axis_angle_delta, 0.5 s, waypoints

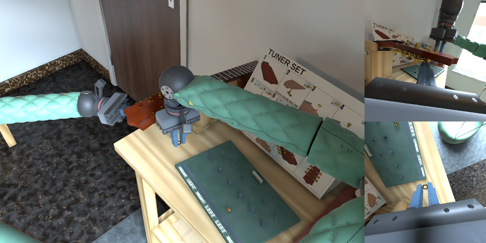R 643 16 986, 0 0 -100, -83 56 0, 14. L 699 186 973, 6 -98 17, -100 -6 0, 0. Base. Camera 73 -295 1719, 62 33 -71, 46 -89 -1

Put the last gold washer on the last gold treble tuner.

right position: 4.4 12.8 6.6; rotation: 0.03 0.70 0.71 0.2; gripper: 1.2
left position: 0.0 -0.1 0.3; rotation: -1.00 -0.07 0.07 1.0
base: 0.0 0.0 0.0
